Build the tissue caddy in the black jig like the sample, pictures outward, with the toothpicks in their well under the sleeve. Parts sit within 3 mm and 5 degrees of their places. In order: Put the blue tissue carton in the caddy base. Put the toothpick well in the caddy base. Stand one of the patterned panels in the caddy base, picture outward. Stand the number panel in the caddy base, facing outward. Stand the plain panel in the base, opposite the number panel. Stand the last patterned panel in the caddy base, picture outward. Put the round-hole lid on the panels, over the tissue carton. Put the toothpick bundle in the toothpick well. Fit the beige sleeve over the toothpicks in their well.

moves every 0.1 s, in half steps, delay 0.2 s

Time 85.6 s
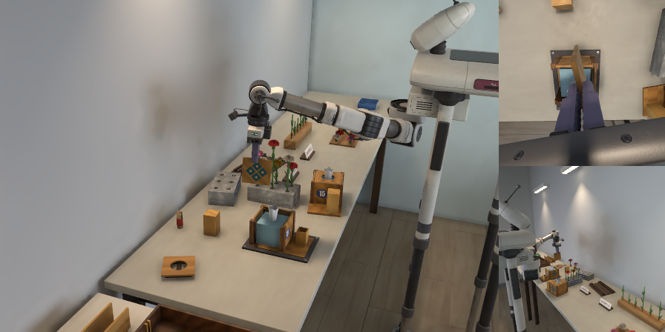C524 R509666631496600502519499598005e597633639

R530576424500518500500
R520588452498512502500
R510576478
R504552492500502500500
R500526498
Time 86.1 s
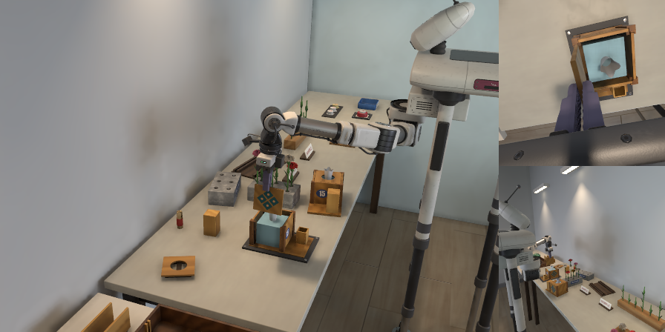C524 R518683612495600502536500593005e606641630

hold
hold
hold
R500502500
R500506502500502500500
R500510502
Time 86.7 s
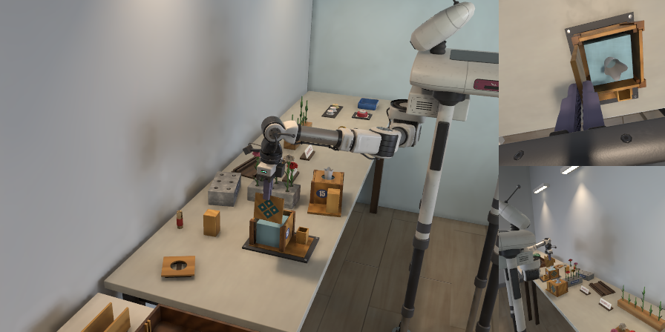C524 R518688611495600503536499593005e608645628

R500512500
R502510500
R504506498
R502504498498500498500
R498504500498500494500
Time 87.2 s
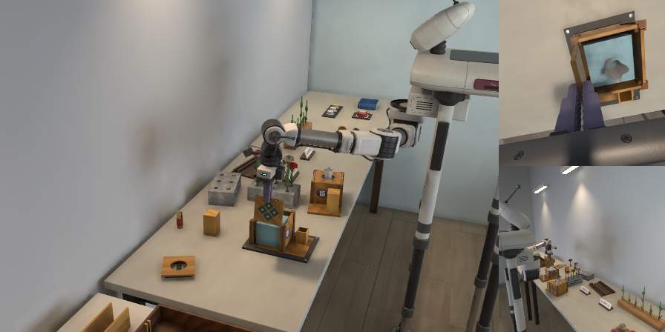C524 R518690611496600503537499593005e608646628

R494506502496500490500
R494504500
R496504498
R498506496
R498510498
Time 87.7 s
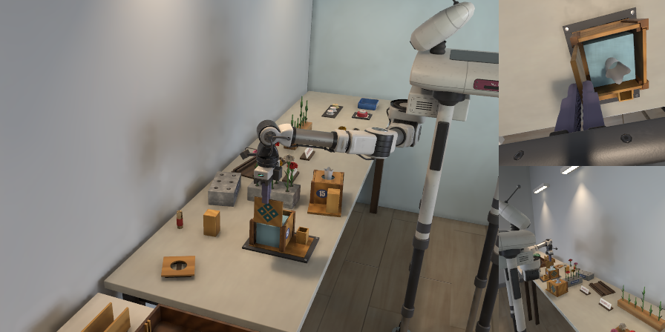C524 R517691611500600501537499593005e605646629

R498512502
R500512502
R500508502
hold
hold
